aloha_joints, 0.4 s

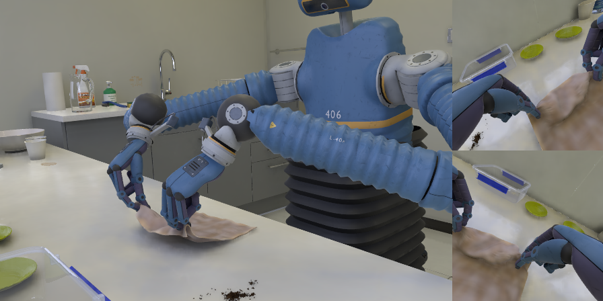R joints 83 38 -74 109 55 -71 77, 760 -25 60, -7 35 -94, 100 1 -8, 0, tips 15 33 145, 15 50 141, 6 37 70, -9 36 57. L joints 70 46 -56 111 56 -75 64, 759 144 60, -7 -34 -94, -100 0 8, 0, tips 16 -32 145, 15 -47 139, 7 -37 69, -9 -36 58. Torso joints 220. Camera 1171 830 344, -60 -78 -18, -79 61 -5
[1.222, 0.795, -0.978, 1.944, 0.973, -1.309, 1.122, 0.00, 0.016, -0.032, 0.145, 0.015, -0.047, 0.139, 0.007, -0.037, 0.069, -0.009, -0.036, 0.058, 1.454, 0.664, -1.284, 1.903, 0.955, -1.244, 1.349, 0.00, 0.015, 0.033, 0.145, 0.015, 0.050, 0.141, 0.006, 0.037, 0.070, -0.009, 0.036, 0.057, 0.220]

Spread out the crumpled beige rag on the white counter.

[1.221, 0.785, -0.980, 1.920, 0.965, -1.297, 1.110, 0.00, 0.015, -0.026, 0.145, 0.015, -0.056, 0.142, 0.007, -0.036, 0.073, -0.009, -0.034, 0.064, 1.451, 0.656, -1.285, 1.882, 0.942, -1.235, 1.346, 0.00, 0.015, 0.026, 0.145, 0.015, 0.057, 0.141, 0.006, 0.036, 0.075, -0.009, 0.035, 0.066, 0.219]
